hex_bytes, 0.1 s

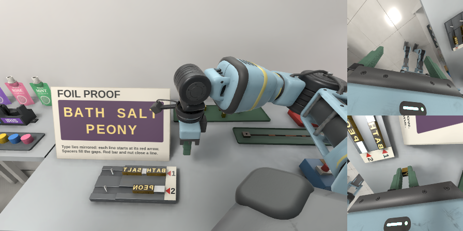R 38 367 315, 0 100 0, 1 0 100, 16. L -316 139 -36, 0 100 -1, 76 0 65, 110. Base. Head -40 38. Camera 1245, 0 61 79, 100 0 0

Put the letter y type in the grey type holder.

91372D807800800800FFF800800800800800800000800800800800800
